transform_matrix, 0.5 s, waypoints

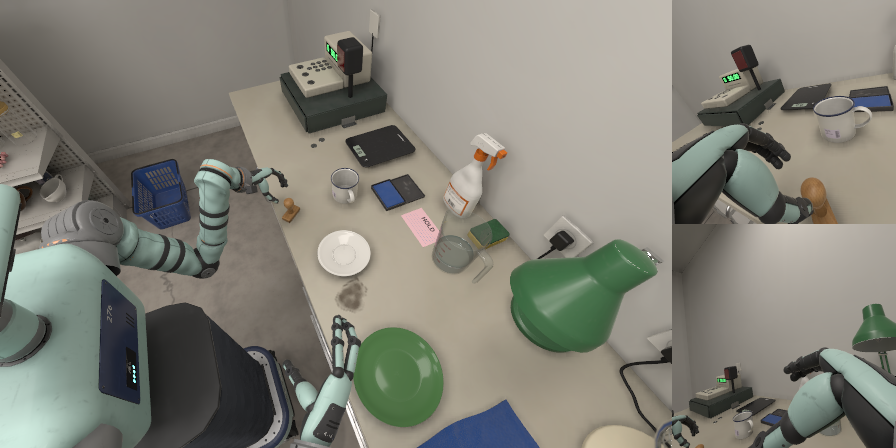R 400 -159 310, 3 93 -38, 89 14 43, 81, tips 13 -10 103, 18 89 104, 3 90 105. L 461 324 109, 39 -22 -89, -66 -75 -10, 45, tips 12 -11 104, 18 -68 105, 4 -69 105. Camera 395 -272 757, 21 54 -82, 92 -39 -2
right matrix: -0.448 0.893 0.031 0.400 0.351 0.144 0.925 -0.159 0.822 0.426 -0.378 0.310; gripper: 0.081; thumb: 0.013 -0.010 0.103; index: 0.018 0.089 0.104; middle: 0.003 0.090 0.105
left matrix: 0.642 -0.658 0.394 0.461 -0.627 -0.746 -0.224 0.324 0.441 -0.103 -0.891 0.109; gripper: 0.045; thumb: 0.012 -0.011 0.104; index: 0.018 -0.068 0.105; middle: 0.004 -0.069 0.105

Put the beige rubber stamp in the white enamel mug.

right matrix: -0.449 0.893 0.032 0.400 0.351 0.144 0.925 -0.158 0.821 0.427 -0.378 0.310
left matrix: 0.641 -0.658 0.394 0.476 -0.627 -0.746 -0.224 0.314 0.441 -0.103 -0.891 0.069; thumb: 0.012 -0.010 0.104
